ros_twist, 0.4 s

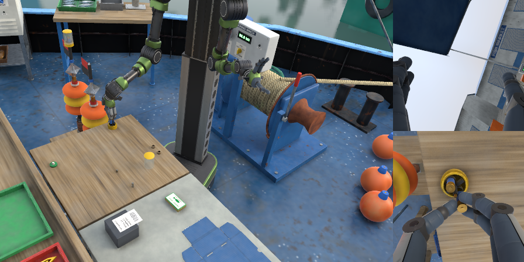R 463 -330 886, 5 5 -100, 38 92 6, 2, tips 0 -9 145, 12 9 146, -12 11 146. L 403 524 1431, 59 55 58, 43 40 -81, 126, tips 0 75 145, 12 -74 147, -12 -74 147. Base. Camera 1811 741 2178, -73 -27 -63, -42 90 10

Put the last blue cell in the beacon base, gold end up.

right_twist: {linear: {x: -0.001, y: -0.001, z: -0.024}, angular: {x: 0.00, y: -0.01, z: 0.00}}
right_gripper: {position: 0.000}
right_thumb: {thumb_x: 0.000, thumb_y: 0.000, thumb_z: 0.000}
right_index: {index_x: 0.000, index_y: 0.000, index_z: 0.000}
right_middle: {middle_x: 0.000, middle_y: 0.000, middle_z: 0.000}
left_twist: {linear: {x: 0.000, y: 0.000, z: 0.000}, angular: {x: 0.00, y: 0.00, z: 0.00}}
left_gripper: {position: 0.126}
left_thumb: {thumb_x: 0.000, thumb_y: 0.000, thumb_z: 0.000}
left_index: {index_x: 0.000, index_y: 0.000, index_z: 0.000}
left_middle: {middle_x: 0.000, middle_y: 0.000, middle_z: 0.000}
cmd_vel: {linear: {x: 0.000, y: 0.000}, angular: {z: 0.000}}
